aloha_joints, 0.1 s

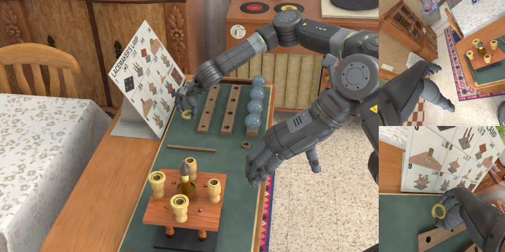R joints 84 59 -103 82 50 -66 88, 550 -465 63, 0 0 -100, 65 -76 0, 38, tips 15 18 124, 24 71 125, 7 72 125, -10 42 57, -22 42 51. L joints 116 59 -67 116 90 -104 57, 380 244 432, 0 0 -100, -100 0 0, 96, tips 15 12 123, 21 -106 124, 4 -106 125, -13 -107 122, -28 -104 102. Torso joints 363. Base. Camera 545 818 994, 0 -79 -61, -100 4 -6
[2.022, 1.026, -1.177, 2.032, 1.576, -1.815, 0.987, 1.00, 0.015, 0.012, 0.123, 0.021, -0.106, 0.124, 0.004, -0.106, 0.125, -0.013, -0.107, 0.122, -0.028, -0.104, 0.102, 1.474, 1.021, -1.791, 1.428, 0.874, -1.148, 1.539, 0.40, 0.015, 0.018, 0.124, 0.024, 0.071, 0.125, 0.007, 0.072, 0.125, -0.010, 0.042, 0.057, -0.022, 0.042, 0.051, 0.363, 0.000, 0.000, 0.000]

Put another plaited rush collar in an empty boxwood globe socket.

[2.022, 1.026, -1.177, 2.032, 1.575, -1.815, 0.987, 1.00, 0.015, 0.012, 0.123, 0.021, -0.106, 0.124, 0.004, -0.106, 0.125, -0.013, -0.107, 0.122, -0.028, -0.104, 0.102, 1.508, 1.027, -1.765, 1.576, 0.863, -1.202, 1.508, 0.24, 0.016, 0.027, 0.124, 0.024, 0.067, 0.124, 0.006, 0.068, 0.124, -0.010, 0.042, 0.057, -0.021, 0.042, 0.051, 0.363, 0.000, 0.000, 0.000]
